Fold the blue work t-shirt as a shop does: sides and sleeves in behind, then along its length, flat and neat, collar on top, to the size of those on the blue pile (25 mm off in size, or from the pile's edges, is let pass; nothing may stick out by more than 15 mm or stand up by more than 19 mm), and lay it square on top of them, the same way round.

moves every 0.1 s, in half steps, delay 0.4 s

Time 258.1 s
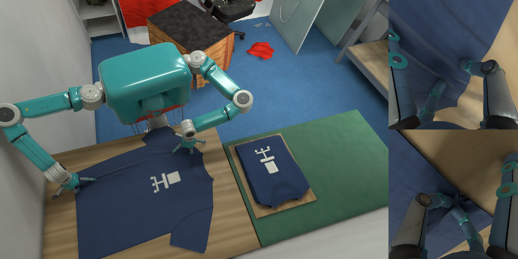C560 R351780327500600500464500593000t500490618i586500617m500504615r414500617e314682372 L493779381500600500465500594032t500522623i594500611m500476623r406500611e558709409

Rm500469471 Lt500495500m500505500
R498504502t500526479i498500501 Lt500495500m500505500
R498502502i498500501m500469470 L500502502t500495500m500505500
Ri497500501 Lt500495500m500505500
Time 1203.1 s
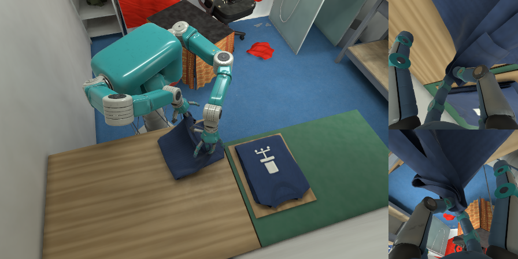C560 R490738414528594520454495589000t500495621i575500622m500507625r424500622e437649356 L519738358497592461455534583000t500508621i575500622m500496624r425500622e535688450

R484496513 L481494511 B511510488
R489498510 L489496510 B509510490
R495498507 L497498507 B507510490
L497498507
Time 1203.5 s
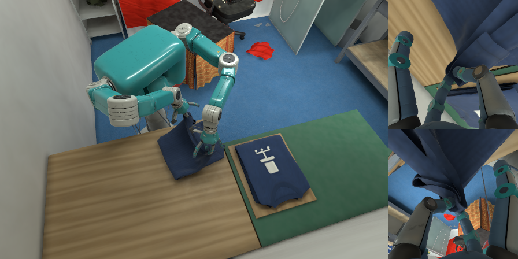C560 R490738414528594520455495589000t500495621i575500622m500507625r424500622e441647353 L518738357497592461455534583000t500508621i575500622m500496624r425500622e541688447

R497496505 L497494507
R499498504 L501496508500498500500
R503498506500498498500 L507498507500496500500
L509500505
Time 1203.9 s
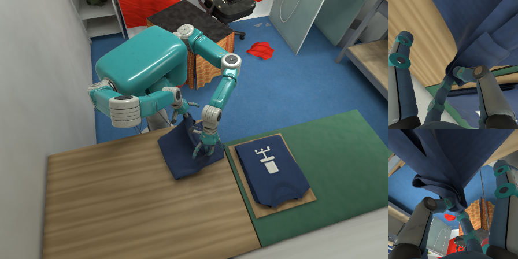C560 R490738413528594519456495589000t500495621i575500622m500507625r424500622e443646352 L518738356496592461456534583000t500508621i575500622m500496624r425500622e544687445

R500498502500498500500 L505498503
hold
hold
R500496502
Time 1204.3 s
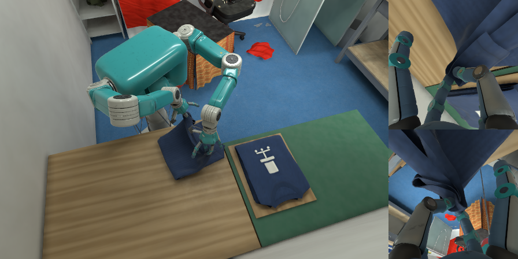C560 R490738414529594519456495589000t500495621i575500622m500507625r424500622e443646353 L518738357497592461456534583000t500508621i575500622m500496624r425500622e545687445

hold
hold
B500500500
hold
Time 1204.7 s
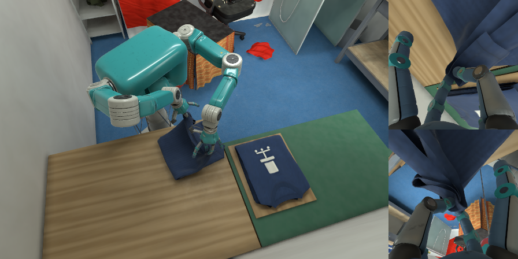C560 R490738414528594519455495589000t500495621i575500622m500507625r424500622e443647353 L518738357497592461456534583000t500508621i575500622m500496624r425500622e545687445

hold
hold
hold
hold
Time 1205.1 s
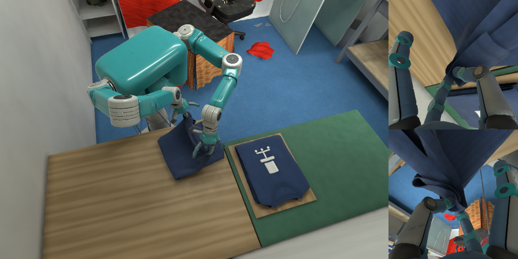C560 R490738414528594519455495589000t500495621i575500622m500507625r424500622e442646353 L518738357497592461456534583000t500508621i575500622m500496624r425500622e545687445

hold
hold
L500498502
hold
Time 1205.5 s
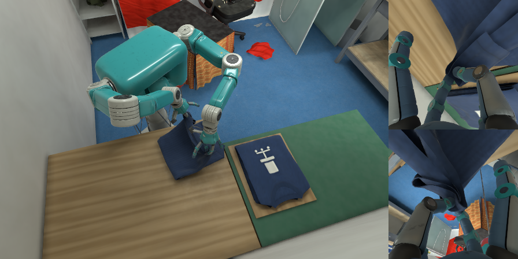C560 R490738414528594519455495589000t500495621i575500622m500507625r424500622e443646353 L518738357497592461456534583000t500508621i575500622m500496624r425500622e545687445

hold
hold
hold
Re501508494
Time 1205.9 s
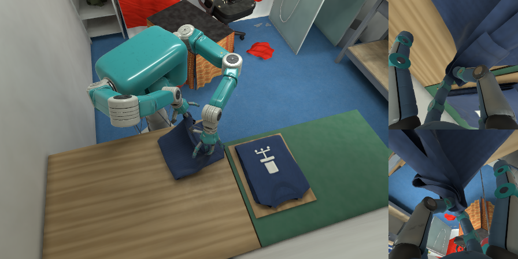C560 R490738414528594519455495589000t500495621i575500622m500507625r424500622e443646353 L518738357497592461456534583000t500508621i575500622m500496624r425500622e545687445

R498498502e502522484
Re501532478
Re501532480
R500500502 L500498502
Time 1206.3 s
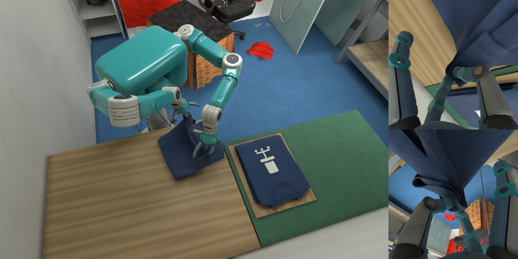C560 R490738414528594519455495589000t500495621i575500622m500507625r424500622e443646353 L518738357497592461456534583000t500508621i575500622m500496624r425500622e545687445

R503502504498500502500 L502500502
R507506507497500505500 L507504503502500502500
R511510508495500505500 L511508504505500503500
R513514508495500505500 L515512506505500503500
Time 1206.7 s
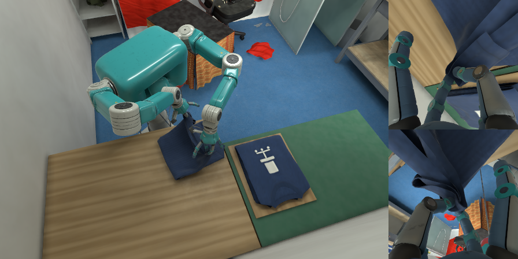C560 R490738414528594519455495589000t500495621i575500622m500507625r424500622e443652349 L518738357497592461456534583000t500508621i575500622m500496624r425500622e545687445

R516516510493500507500 L517516508505502503500
R518520511493500509500 L519518507505502505500
R520522511491502509500 L521520507505502505500
R520524509491502509500 L521520507505502505500
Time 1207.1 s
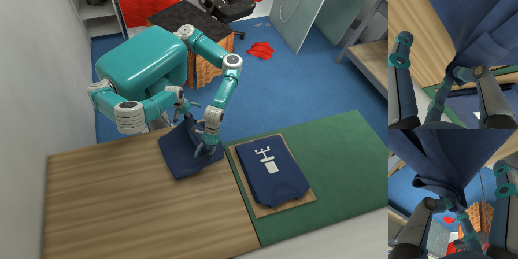C560 R492740415525595517455496589000t500495621i575500622m500507625r424500622e446653351 L520740357495593463455531584000t500508621i575500622m500496624r425500622e546688446

R518522509491500509500 L519522507507500505500
R518522511491500509500 L519522507507500505500
R518524511491500509500 L517522508505502505500
R518524509493500509500 L518522509505502503500
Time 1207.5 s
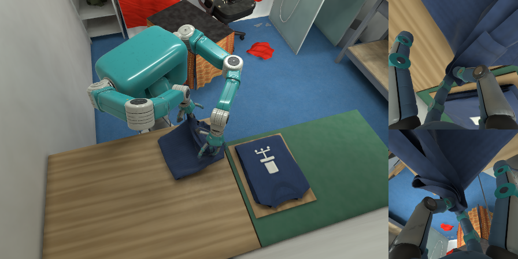C560 R496746417519598511456498590000t500495621i575500622m500507625r424500622e453656356 L525745359491594467455526586000t500509621i575500622m500496624r425500622e547691447

R516524510496500511500 L518522509505500503500
R515524508496500511500 L515524508505500503500
R516524510494500511500 L515524508505500503500
R516524510494500511500 L516524510505502503500
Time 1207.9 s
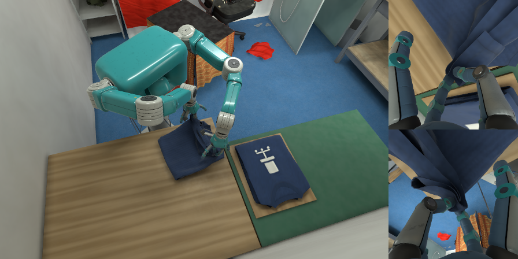C560 R500751419511599505456500590000t500495621i575500622m500507625r424500622e460661363 L529751361487595471455520587000t500509621i575500622m500496624r425500622e547695447

R516522510494500511500 L516524510505502505500
R513520508495500509500 L513524508505500505500
R511520506495500509500 L511520506
R509516505495500507500 L507516505502500502500
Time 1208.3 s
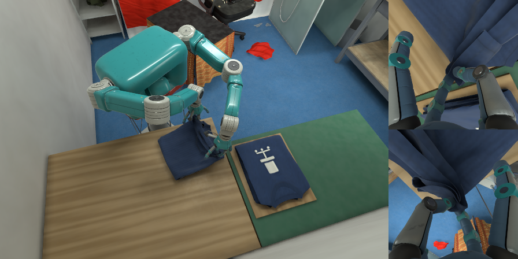C560 R504757421502600501456500590000t500495621i575500622m500507625r424500622e466667368 L533757362484595474455516588000t500509621i575500622m500496624r425500622e547699448

R505510505497500505500 L507512503502502502500
R502506502498500502500 L504506501
R500502502e502514498 L500502502
R500500502
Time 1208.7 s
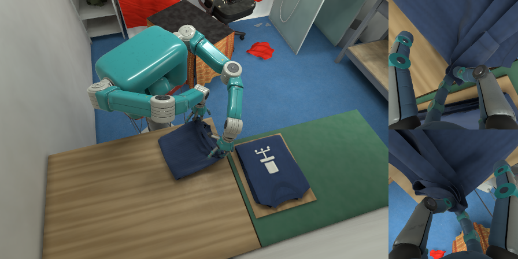C560 R507763422495600497456500590000t500495621i575500622m500507625r424500622e470673373 L536762364481596477455512588000t500509621i575500622m500496624r425500622e547702448

L500496502
hold
R498496502500500502500
hold
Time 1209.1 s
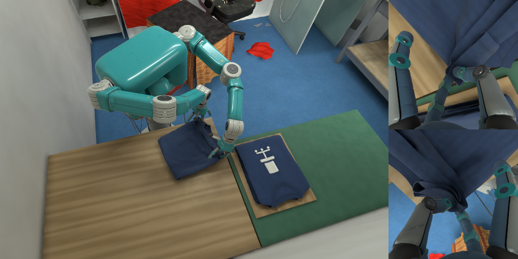C560 R507764423493600496456500590000t500495621i575500622m500507625r424500622e471676375 L536764364480596478455511589000t500509621i575500622m500496624r425500622e546704448

hold
hold
hold
hold
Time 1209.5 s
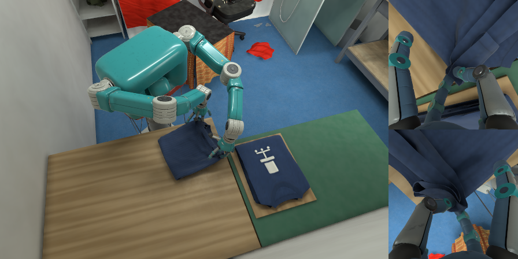C560 R507764423492600496456500590000t500495621i575500622m500507625r424500622e471677375 L537764364480596478455511589000t500509621i575500622m500496624r425500622e546704448

R498496500 L498496500
R496494499 L494494499
R491490497502500498500 L491490497
R487486496 L488486498498500500500
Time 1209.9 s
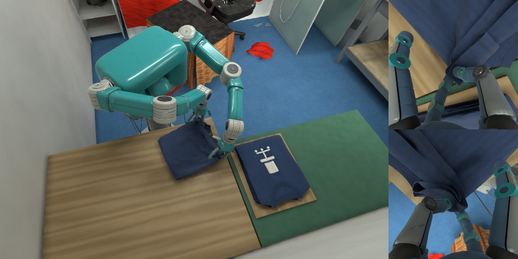C560 R507764423492600497456500590000t500495621i575500622m500507625r424500622e471677375 L537764364480596478455511589000t500509621i575500622m500496624r425500622e546704448

R483484494504502497500 L483482496496498499500
R481480493506502497500 L483480494495498497500
R478476491507500495500 L478476491495500497500
R474472488507500495500 L474472490493500497500
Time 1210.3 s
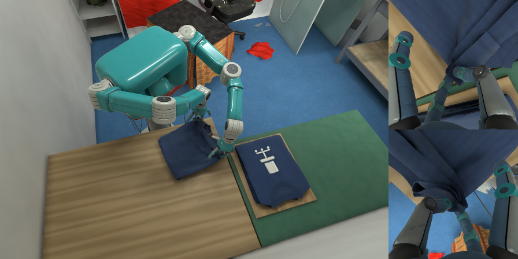C560 R506763422493600497456499590000t500495621i575500622m500507625r424500622e470676374 L535763364480596478455511589000t500509621i575500622m500496624r425500622e546703447

R472468486507500495500 L470466488491498497500
R470464486509500495500 L468464489491498497500
R468462489509500495500 L468462489491498497500
R468462487510500497500 L470460488491498497500
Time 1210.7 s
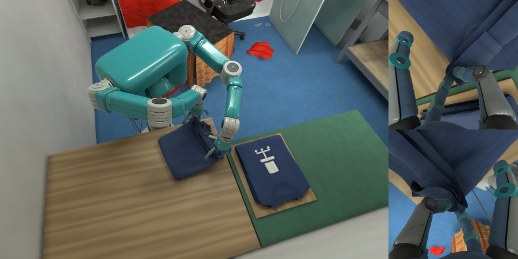C560 R502759420496600502456497590000t500495621i575500622m500507625r424500622e467672368 L531759362482595474455515588000t500509621i575500622m500496624r425500622e546701447

R470462486510500497500 L470460488491500497500
R470460486508500499500 L470460488491500497500
R472458488508500499500 L470460488492500499500
R472458488508500499500 L472460490492500499500
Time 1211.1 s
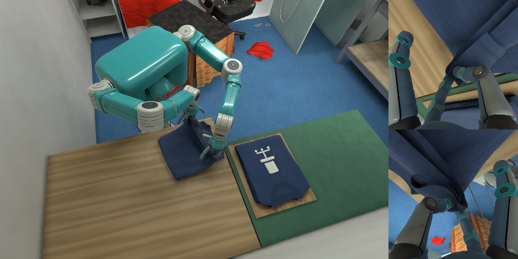C560 R496751417500600508456493590000t500495621i575500622m500507625r424500622e460666360 L525751359485594468454522586000t500509621i575500622m500496624r425500622e546697447

R472458488508500499500 L472458490491498497500
R472460488508500499500 L470458490491498497500
R472460490508500499500 L470458488492500499500
R472458488508500499500 L472460488492500499500
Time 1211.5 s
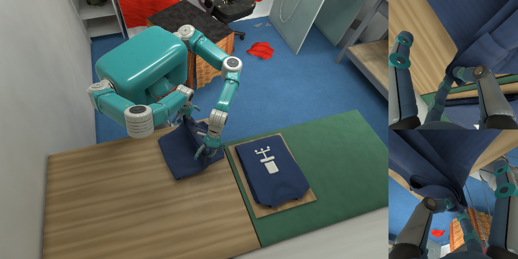C560 R490743414502599515456488589000t500495621i575500622m500507625r424500622e452661352 L519743356486592462454528584000t500508621i575500622m500496624r425500622e546693446

R472458488506500499500 L472458488492500499500
R470458488506500499500 L472456488492500499500
R472454488506500499500 L472454488491498497500
R470452488506500501500 L470452488491498497500
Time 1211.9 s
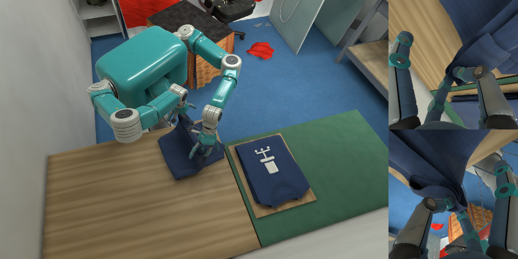C560 R483733411504598521456482588000t500495621i575500622m500507625r424500622e440657344 L512733353488589456454534582000t500508621i575500622m500496624r425500622e543687444

R470452488506500501500 L470452488492500499500
R470456488506500499500 L470456488492500499500
R470464488506500499500 L470464486492500499500
R468474487504500501500 L468474487494500499500
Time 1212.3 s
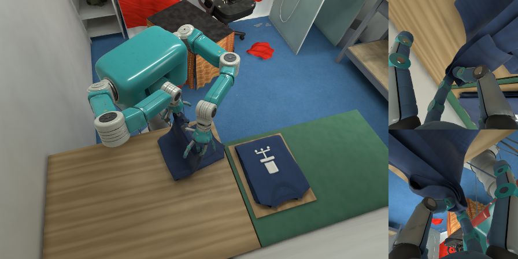C560 R477724407504597526456479587000t500495621i575500622m500507625r424500622e430654339 L506723349490586450453540579000t500508620i575500622m500496624r425500622e541682442

R468486487504500501500 L468484487496500499500
R468494489 L470494486
R470500488 L472500488498500500500
R474504490 L474502490
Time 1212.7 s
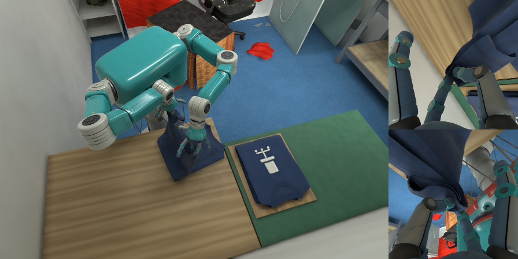C560 R471717405504596529455476586000t500495621i575500622m500507625r424500622e422653336 L500717347490584446453544577000t500508620i575500622m500496624r425500622e538679440

R479504493 L478504491
R483502494 L483504492
R487502496 L489502496
R493500497 L494500499
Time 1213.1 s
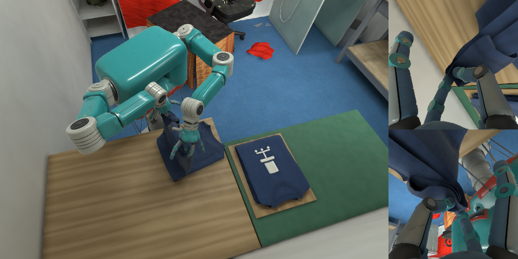C560 R465716402504595530456475586000t500495621i575500622m500507625r424500622e414653334 L494716344490583445453545576000t500508620i575500622m500496624r425500622e533678437

L496498501
hold
R498498502
hold
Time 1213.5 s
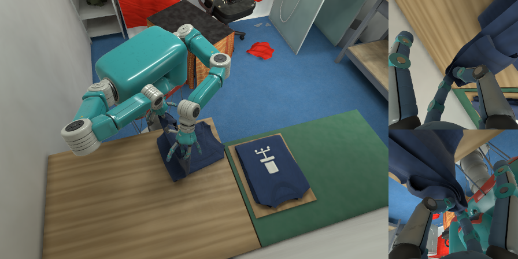C560 R462717400504595530456475586000t500495621i575500622m500507625r424500622e410654332 L491717342490583445453545576000t500508620i575500622m500496624r425500622e530678435

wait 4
Re503512493
Re506526489
Re506526489 L500498500
R500500502 L500498502
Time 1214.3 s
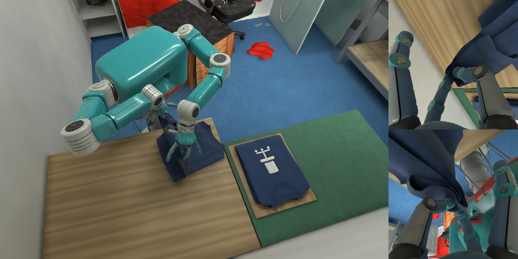C560 R461717400504595530456475586000t500495621i575500622m500507625r424500622e410654332 L491717342490583445453545576000t500508620i575500622m500496624r425500622e530678435

R503500504 L503500504
R505504505 L505504505
R509506505498500500500 L509506505502500500500
R513508506 L511508506
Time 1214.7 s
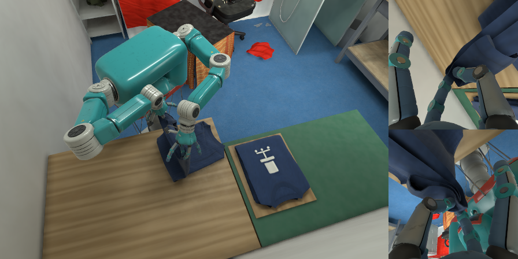C560 R462717400504595530455475586000t500495621i575500622m500507625r424500622e411658331 L491717342490583445453545576000t500508620i575500622m500496624r425500622e530678435

R515512508498500500500 L514510510502500500500
R518516509498500500500 L516514512502500502500
R520516509 L520518513504500501500
R524520511496500501500 L524520515
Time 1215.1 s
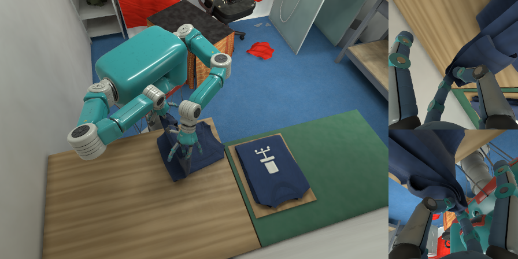C560 R463719401504595530456475586000t500495621i575500622m500507625r424500622e413659331 L492719343490583446453544576000t500508620i575500622m500496624r425500622e531679436

R526524514 L524522515504502499500
R529526516496500499500 L527526516506502501500
R528526514496500499500 L527528516
R528528514494500501500 L527528516504500501500
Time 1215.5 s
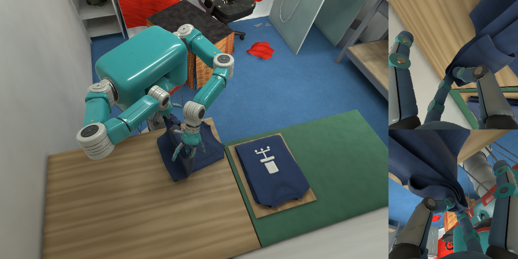C560 R468723402504596528456476586000t500495621i575500622m500507625r424500622e419660332 L497723345490585448453542577000t500508620i575500622m500496624r425500622e534681437

R526528514494500501500 L526528514506500501500
R526528514494500501500 L526528514508502501500
R524530515494500501500 L526528514508502501500
R526530514492500501500 L526528514508500501500
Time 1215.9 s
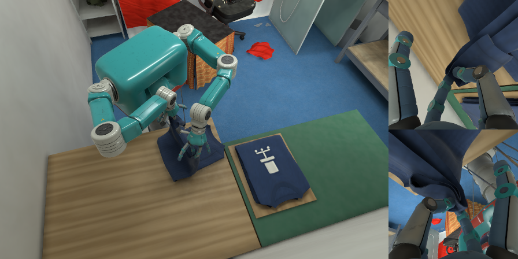C560 R474729405503597525456479587000t500495621i575500622m500507625r424500622e429662335 L503729348489586450453539579000t500508620i575500622m500496624r425500622e538684440

R526530514492500501500 L526530514508500501500
R524530515492500501500 L524530513506500501500
R524532515492500501500 L524530513506500501500
R526532514492500501500 L524532513508502501500
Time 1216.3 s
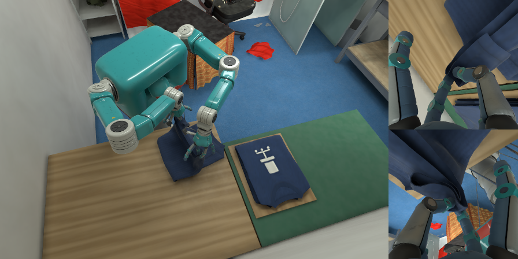C560 R480736408502598521456482588000t500495621i575500622m500507625r424500622e438665339 L509736352487589456454534582000t500508620i575500622m500496624r425500622e541688442

R524532513492500501500 L526530512509502503500
R524530513492500501500 L524530513509500503500
R524530515490500503500 L524530513508500501500
R524530515491500505500 L524530513508502501500
